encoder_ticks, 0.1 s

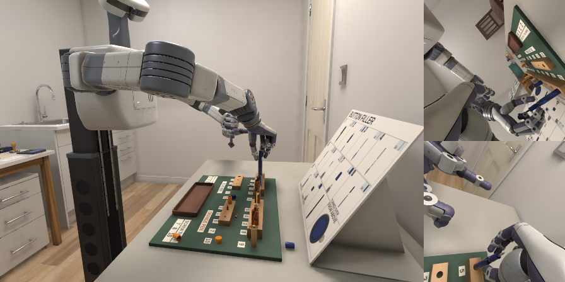R joints 86 28 -102 100 66 -40 28, 544 28 906, 3 5 -100, 58 82 6, 22, tips 15 28 124, 24 65 125, 6 66 125, -10 41 65, -21 39 58. L joints 45 67 -75 114 1 33 -32, 476 111 974, 76 -65 0, 65 76 0, 96, tips 15 12 123, 23 -106 124, 6 -106 125, -10 -40 66, -21 -39 60. Torso joints 692. Base. Camera 570 -825 1121, -22 96 -18, 97 22 -3
3027,2366,892,3182,2804,1594,2364,22,15,28,124,24,65,125,6,66,125,-10,41,65,-21,39,58,2562,2812,1200,3343,2061,2427,1684,96,15,12,123,23,-106,124,6,-106,125,-10,-40,66,-21,-39,60,692,0,0,2048

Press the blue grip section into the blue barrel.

3033,2361,898,3189,2786,1562,2416,22,15,29,124,24,66,125,6,66,125,-10,40,66,-22,39,59,2562,2813,1200,3343,2061,2427,1684,96,15,12,123,23,-106,124,6,-106,125,-10,-41,66,-21,-39,60,692,0,0,2048
